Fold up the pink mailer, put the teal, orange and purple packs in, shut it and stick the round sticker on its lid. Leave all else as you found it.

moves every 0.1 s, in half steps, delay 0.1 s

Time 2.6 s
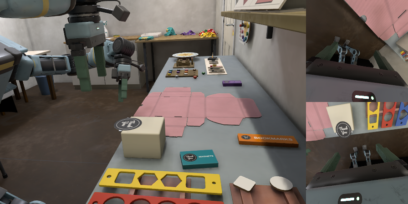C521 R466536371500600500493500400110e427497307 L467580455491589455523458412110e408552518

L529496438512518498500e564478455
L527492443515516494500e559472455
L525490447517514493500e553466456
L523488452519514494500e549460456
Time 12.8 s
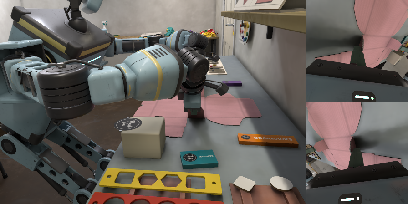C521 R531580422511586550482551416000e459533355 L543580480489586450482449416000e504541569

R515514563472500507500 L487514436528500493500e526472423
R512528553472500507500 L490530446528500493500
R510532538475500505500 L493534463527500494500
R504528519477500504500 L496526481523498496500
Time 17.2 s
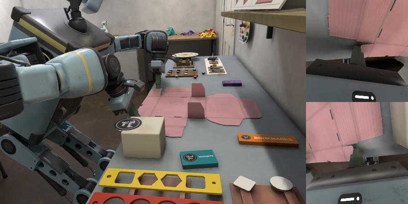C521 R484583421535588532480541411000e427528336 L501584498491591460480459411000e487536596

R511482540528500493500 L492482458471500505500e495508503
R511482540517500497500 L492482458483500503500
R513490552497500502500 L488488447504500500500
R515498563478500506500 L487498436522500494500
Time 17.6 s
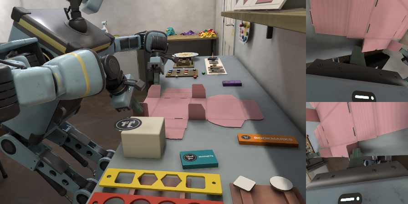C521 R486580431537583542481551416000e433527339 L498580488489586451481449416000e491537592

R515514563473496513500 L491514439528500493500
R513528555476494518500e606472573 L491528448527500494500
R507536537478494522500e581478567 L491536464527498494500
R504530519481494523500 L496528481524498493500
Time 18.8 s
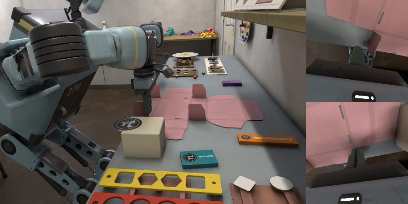C521 R497580425502600501479501402020e458514358 L488581492500600498479499402000e503524570

R583512504493500479540 L462506466
R567512513492500470540
R557510520491500464527 L497500499
R552508519494500465500e515490522
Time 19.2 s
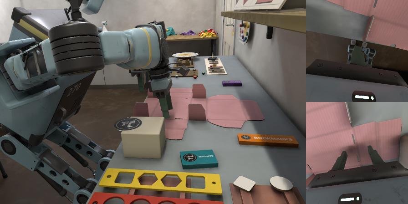C521 R513583427521598495479499402076e463515364 L483582488500600500478500402000e505523563

R531506510497500479500e509496511
R511502503e505502504
R501500502e501500502
hold
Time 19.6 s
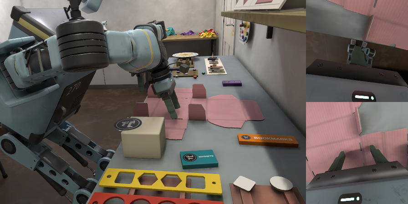C521 R517584428530595493479500402076e465514366 L483582488500600500478500402000e505523562

hold
hold
hold
R500512484500502496524 L509500492
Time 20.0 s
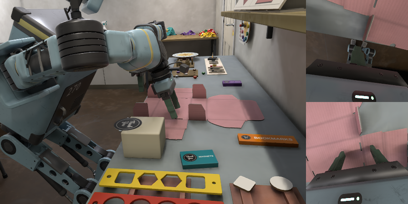C521 R517583428530595493479500402076e464514365 L483581488500600500478500402000e505523563

R499524470498502492500 L516500484
R499534478 L519500480500502500500
R500538491 L520498482
R499534498 L523492487500500504500
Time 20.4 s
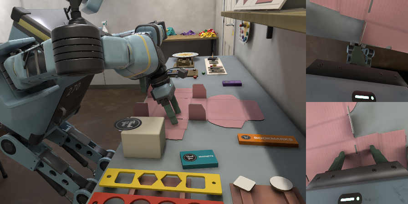C521 R517587425535593493478500402086e463517363 L486581485500600500478500403000e506523560

R498536492 L529486490503500510500e500490496
L533480488503500514500
L537474488503500514500
L542472490503500514500
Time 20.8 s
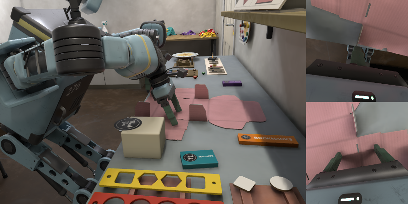C521 R517587425536593492477500403098e463517363 L492577483490599502478500403000e506522559

L547472489504500516500
R493536492501498506500 L552476487503500517500
L557482484503500517500
R493536492500498500500 L562494483503500517500
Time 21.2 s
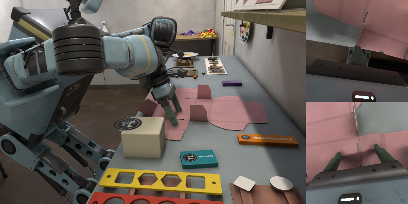C521 R517587425536593492477500403098e463517363 L502571481477597505478500403000e507522555

R493536492499498494500 L565506484504500516500
R493538492496498484500 L563526485504500516500
R493538492493500476500 L558540488504500516500
R493538492494500473500 L534540495503500510500
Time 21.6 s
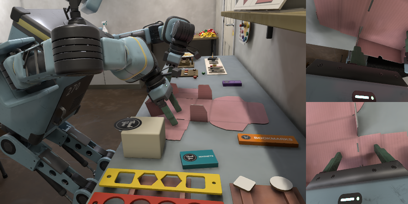C521 R517586425551585488477500403098e463517363 L515572478465594507478499402000e509526547

R493538492494500478500e504520495
R493538492499500489500e503518498 L497526502
L501522502
L518512508499500489500
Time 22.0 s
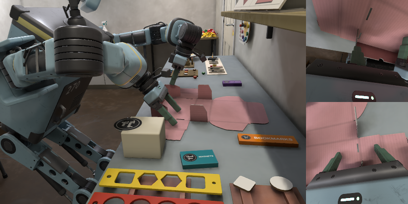C521 R517586425561578486477500403099e463517363 L516573478465593508478500402000e509526546

L544502512495500475500
L577506514494500469500
L598510507492500470500e498490508
L604518494495500475500e502498483
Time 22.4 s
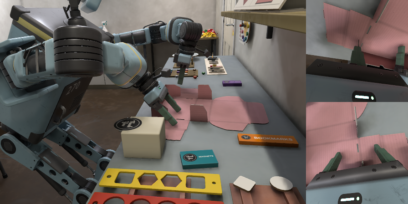C521 R517586425562578486478500403099e463518363 L531574480484599503478500402000e508524549

L606520479496500481500e504506459
L603522471497500486500e504510442
L599522467497500486500e500508436
L576522452498500488500
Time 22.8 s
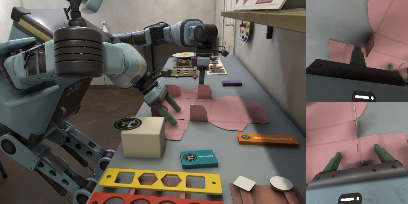C521 R517586425562578486478500403099e463518363 L550578477494600501478500402000e509525542

L549520440499500489500
L523514455
hold
L502502496
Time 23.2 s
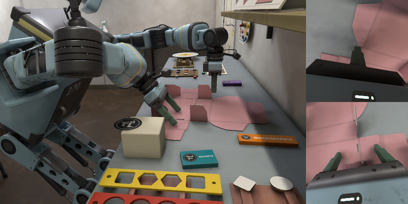C521 R517586425562578486478500403099e463518363 L559581468500600500478500402000e509528527

hold
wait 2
L502504496
L504504495
L504504495
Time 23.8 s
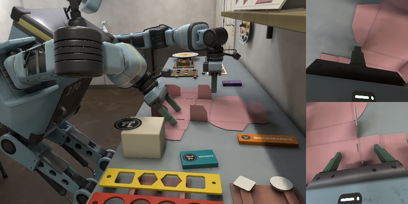C521 R517586425562578486478500403099e463518363 L559581468500600500478500402000e508528526

hold
hold
L504502486500510500500
L504498479500516500500
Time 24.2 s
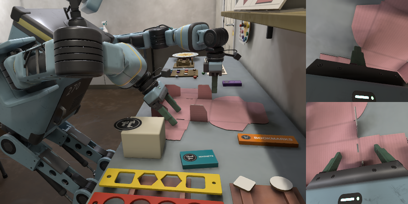C521 R517586425562578486478500403099e463518363 L559582467500600500478500402000e508528526

L494494485500512496500
L482486501497504490500
L475480509495500487500
L469478511495500487500
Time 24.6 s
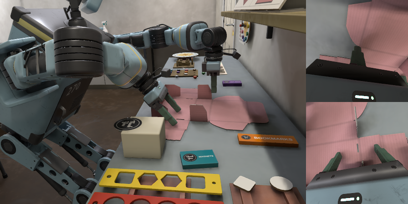C521 R517586425562578486478500402099e463518362 L557579465506600498470500405000e509526531

L462476510497500486500
L460476511497500486500e498474557
L455480514495500487500e494474559
L450486517494500485500
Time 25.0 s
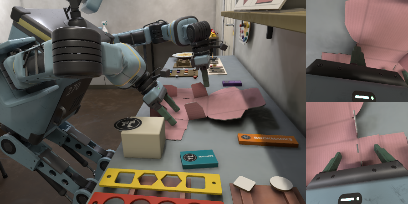C521 R516586425562578487480500402099e463518362 L549573468518598495470500405000e508521544

L445496517496500484500
L441510517497500486500
L444530518495500487500
R500538491501506502460 L450544517496500489500
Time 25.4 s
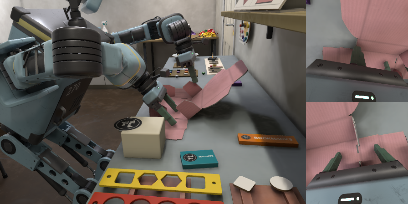C521 R516586425562577487480500402099e463518362 L539570471530595490470500405000e507519553

R500532491501506502460 L470544512500500496500
R501526493501504502460
R501524497501502502460
R502524499501500502460 L509526500
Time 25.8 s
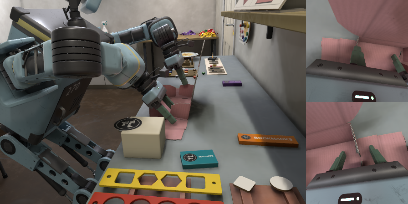C521 R516586424561578485478500403058e463518362 L531573474536592488469500405000e506520558

R502524499500500500460
R501524497502500499464
hold
R500524496
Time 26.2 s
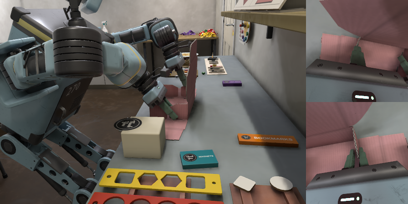C521 R516586424561578485476500403005e463518362 L531574474536593488469500405000e506520558

hold
L509514504499498503500
L514492520494498506500
R501522502 L521472541486500512500e482496558
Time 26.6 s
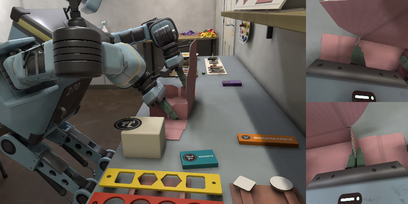C521 R516586424561578484475500403003e463518362 L531574474536593488469500405000e506520558

R503518501498496497500 L523476556478502517500
R503512498497496495500 L521492566474502519500
R503512498499498494500 L519510570472502520500
L517514571472502520500
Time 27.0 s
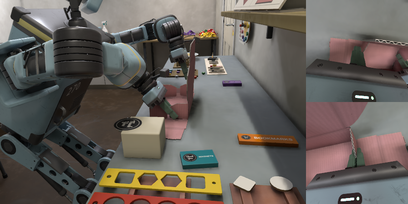C521 R516586424562577486477500403003e463518362 L536570487523593472470480407000e499525579

L515518572472504520500
R503512498 L514520573472506520500e453530568
L514520573473506522500
L514516566477504520500
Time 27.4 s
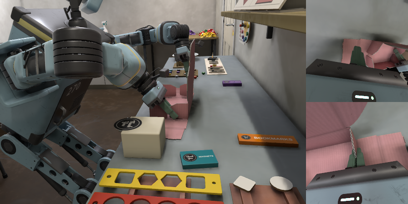C521 R516586424562577486477500403003e463518362 L538573501510589455472459413000e491531591

L509512541486502512500
hold
hold
L501502497500500500500
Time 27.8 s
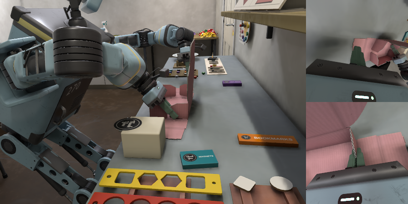C521 R516586424562577486478500403003e463518362 L540575511501583445475447419000e486535597

hold
R502512496500500496500 L497508502498500501500
R502508496511500491500 L475536509490494503500
R502506495522500490500 L455562514481488506500
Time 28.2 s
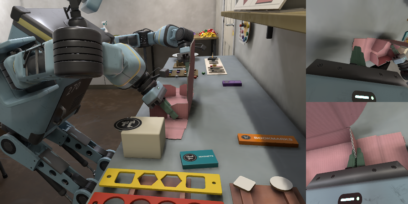C521 R516586424563577487478501403003e462518361 L539576511501582443475445420000e483536599

R502504495522500490500 L463554503482492505500
R502504496516500491500 L483526482489498504500
L492508461
L488500447498500501500
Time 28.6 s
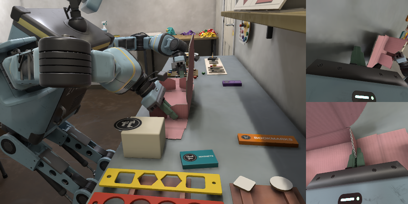C521 R516586424566575497477517404003e457521355 L532585510501576435481436425000e480540602

L484498440e529494474
Re501498502 L486498439
L487498441503500498500
L486496443508500498500
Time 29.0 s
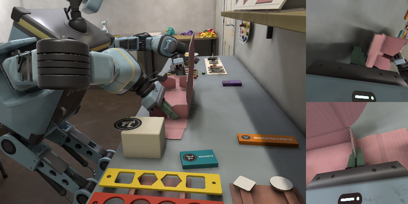C521 R516586424566575498477517404003e457520355 L529585497501576435481436426000e486539597

R503508501490498499500 L491480459516500496500
R504512502482498501500 L495466475524498493514
R505518504480498502500 L496468472519496489500
R505526504478500501500 L495480466508496486530
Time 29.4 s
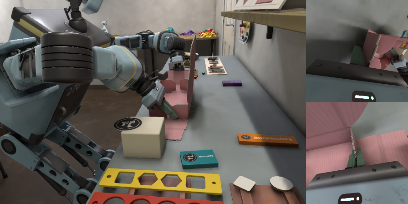C521 R516585424564576492478508403004e460518359 L528579491504584445481447417000e492534590

L497488463503494485500
L504482470498492485510
R502526499 L506464474496492484500
L505450476496490484500e504472491
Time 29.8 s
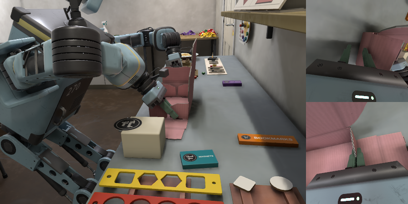C521 R516586424563576486477501403003e462518362 L527575484515583447479450416035e494531587

L502460471496490484500
L501480465495490487500
L501500465497490486500
L503510469497492483500
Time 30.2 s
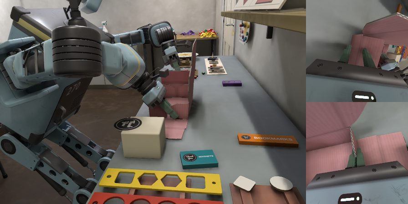C521 R516586424563576486477501403003e462517362 L527568478529579446479450416035e497528583

L506524478503492480500
L508536486510490478500
L507546489529490474500e529494442
L507550489548492471500e538478414
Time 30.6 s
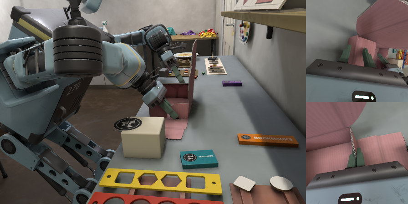C521 R516586424563576485477500403003e463517362 L527571474542576450478455414036e499529579

L508548491557496470500e538476396
L506550494558496472500e532484390
L505540502549498481500e519488409
L505532509540498489500e510488432
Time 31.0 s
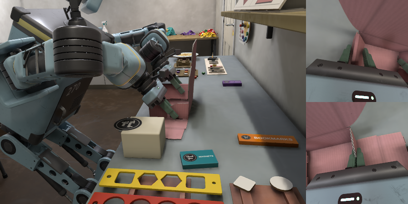C521 R517586424563576485477500403003e463517363 L528582471562577484475499403036e508525554

L506516510527500494500
L504506507517500497464
L504502507
L505504509
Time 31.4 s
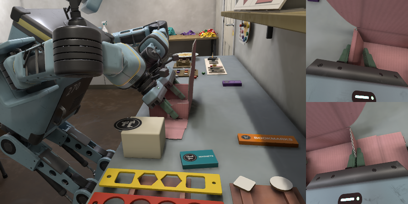C521 R517586424563576485477500403003e463517362 L528584473566575497476517404032e508523549

L505506504500500500500
L502508499497502499500
L502508499497500499500
L504508502497500499500
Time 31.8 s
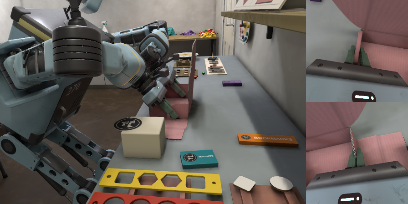C521 R516586424563576485477500403003e463517362 L529584475564576494475513404015e508523552

L504508502500500500500
hold
hold
R501524497498498497505 L503510501494498501497
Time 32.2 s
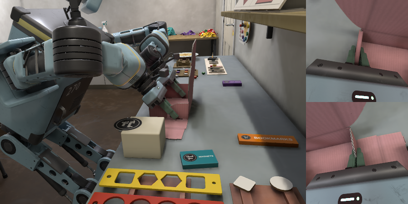C521 R516586424563576485477500403003e463517362 L529584474564577490474509404012e507524554

L503514498481498504500
L504528500488498502497
L503540501
L504538502
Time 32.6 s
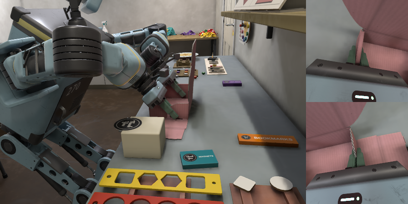C521 R516586424563576485477500403003e463517362 L529585474562577484476499403010e507527558

L504538502502500499512
hold
hold
hold
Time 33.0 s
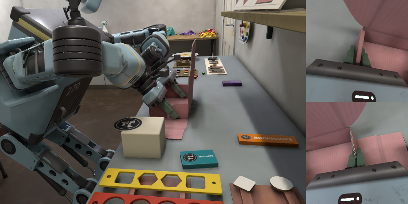C521 R516586424563576485477500403003e463517362 L528586474560579485476499403022e507527558

hold
hold
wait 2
R502524499498498497527
hold
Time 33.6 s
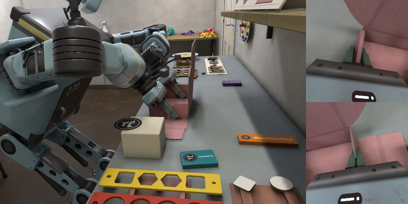C521 R516586424563576485477500403003e463517363 L528586474559579485476500403022e507527558

hold
hold
R501522493498502497500
hold
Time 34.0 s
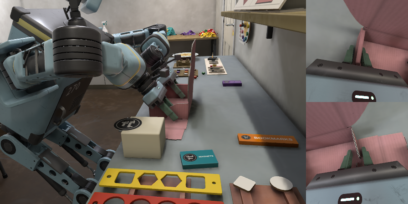C521 R517586425563577486478500402029e463517362 L528586474559579485475500403022e507527558

R500516496499500498500 L507528501
R495484496500502509500 L507510501e501500497
R492442498504502519500 L507490501e499490503
R493408504507502524500 L506486499e499492498
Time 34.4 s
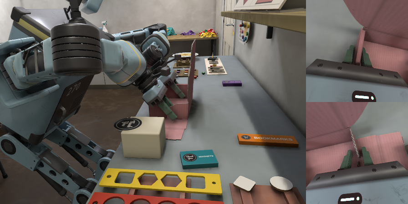C521 R516583424558580486476499403030e462516362 L528585474559579485475500403022e507526558

R490408506508502526500
R491442505504500516500 L500498500
R497484502
hold
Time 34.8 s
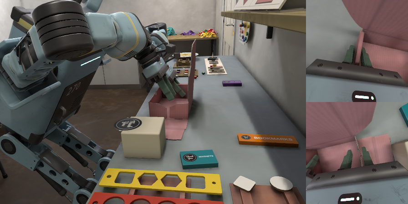C521 R514568425545588489476500403030e458506362 L529584474562577484476500403022e507525558

L500500500500500500495
hold
L500500500500500500495
hold
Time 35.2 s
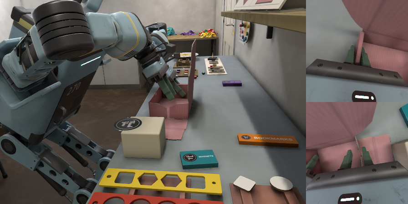C521 R514568425546588489476500403030e458506362 L529584474562577484476500403011e507525558

L500502500500500500497
hold
L500502500500500500497
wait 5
L503502505
